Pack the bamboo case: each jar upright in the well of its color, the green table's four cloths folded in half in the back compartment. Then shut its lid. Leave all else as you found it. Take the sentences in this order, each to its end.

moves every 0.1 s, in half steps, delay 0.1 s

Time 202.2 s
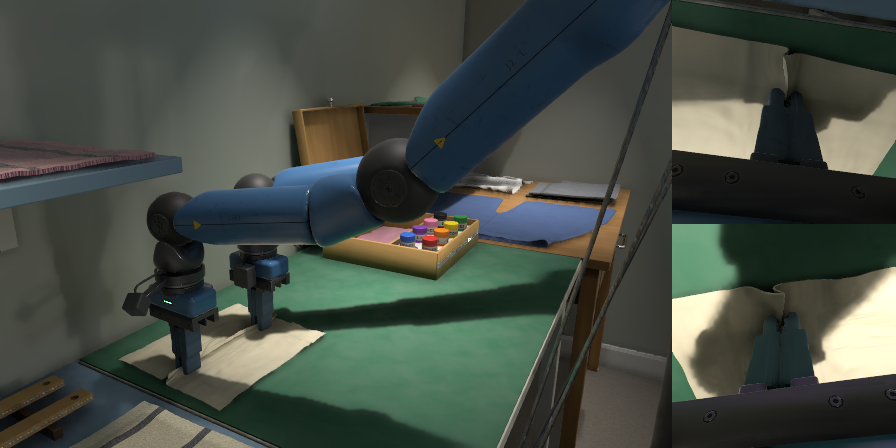C516 R469607456499600500583501444004e546530470 L446607422499600500417500556004e520531397

hold
R502510501499500498495 L499506498500500500495
hold
hold
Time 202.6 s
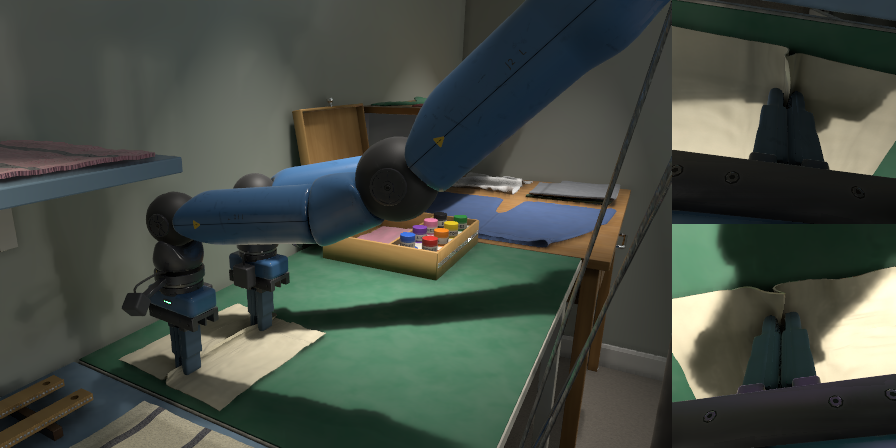C516 R469607456500600500583500445006e545529470 L446607422500600500417500556005e520530398

hold
L500508500
hold
hold
hold
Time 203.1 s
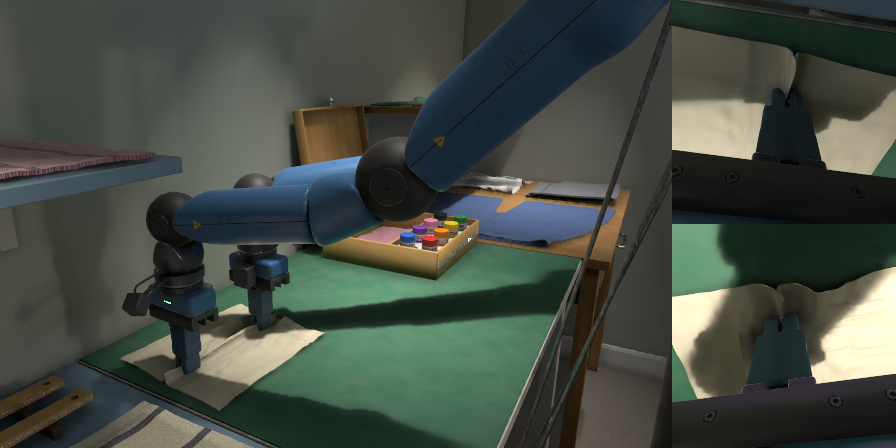C516 R469607456500600500583500445002e545529470 L446607422500600500417500556002e520531398

R502506501502502499500 L499504498
R504502501 L499498498500498500500
R504492501502500501500 L500490500
R503482503 L501478502502500501500
R503472503503500503500 L502470501503500503500
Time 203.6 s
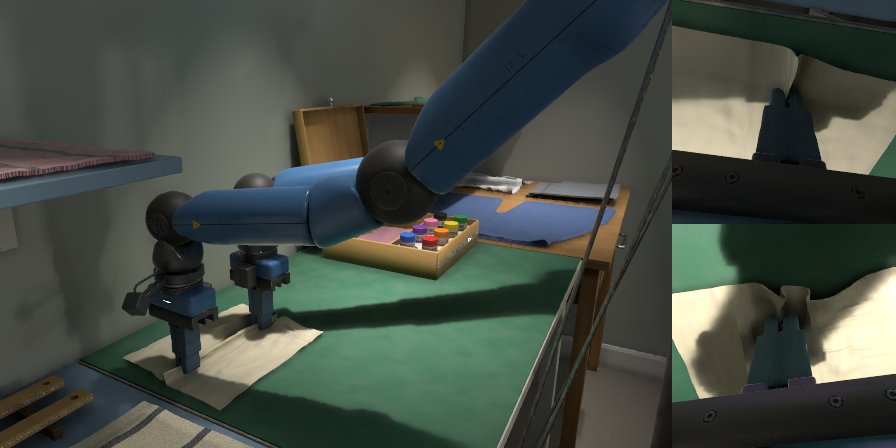C516 R469607456499600501583501444002e547531470 L446607422500600500417500555002e521531397

R503466503 L504466501501500504500
R505466503503500503500 L502466501501500504500
R503466503503500503500 L501466502503500503500
R503468503503500503500 L501466502503500503500
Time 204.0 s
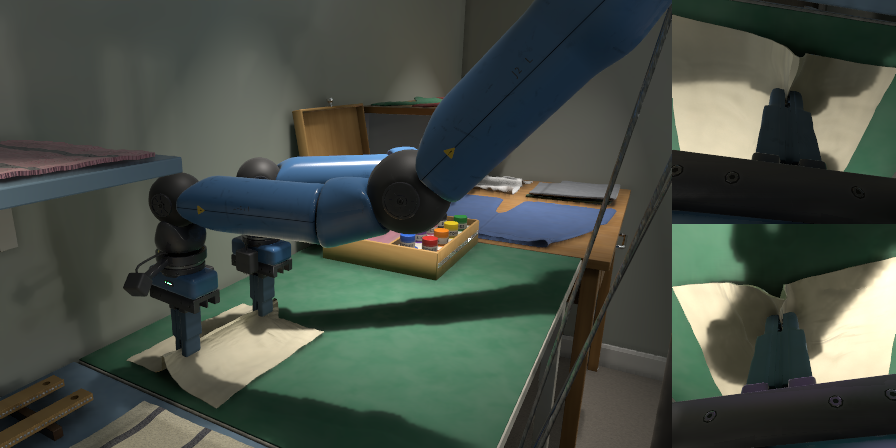C516 R470600457497600502583504444002e550534471 L447599423497600502417497555002e524534396

R503466503503500503500 L501466502501500504500
R503466503503500503500 L502466501501500504500
R503466503503500503500 L502466501502500506500
R503466503504500505500 L502466501504500505500
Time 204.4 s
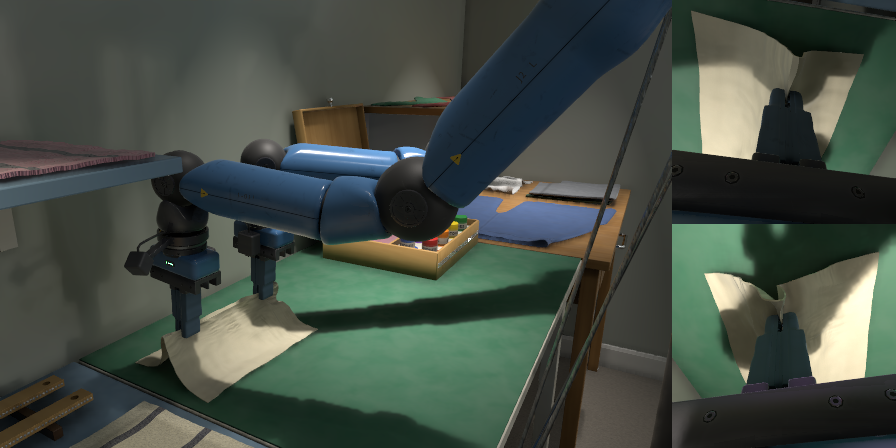C516 R470592458494600504583507444002e552536471 L447592424494600504417493555002e526536396

R504466505506500507500 L501466504504500507500
R504466507507500509500 L504466505507500509500
R507464509509500510500 L506464507508500512500
R511466511510500512500 L509464510508500514500
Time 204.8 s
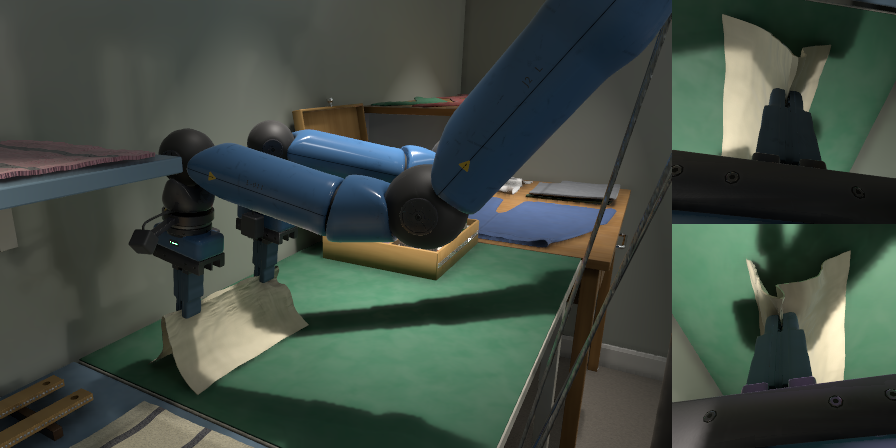C516 R471585459489599507582514445002e555538471 L448584425489599508418487555002e529538395

R514466515510500514500 L514466513508498514500
R517470518510498514500 L521470515510496514500
R522474521510496514500 L528474517510496514500
R527476524510494512500 L532476518508494512500
